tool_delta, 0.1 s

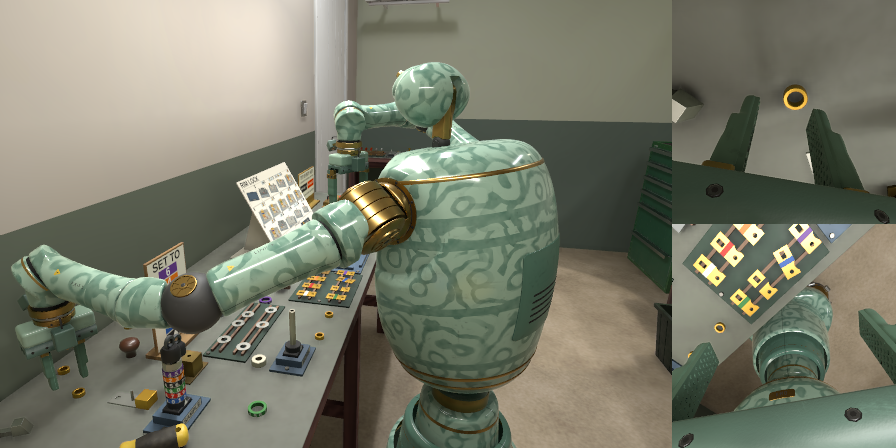R 35 288 1158, 0 100 0, 69 0 72, 110. L -491 509 679, 1 100 1, 69 -1 73, 38. Base. Camera 558, 0 30 95, 100 0 0

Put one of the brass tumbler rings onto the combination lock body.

R500500500 L500504510 B500500500
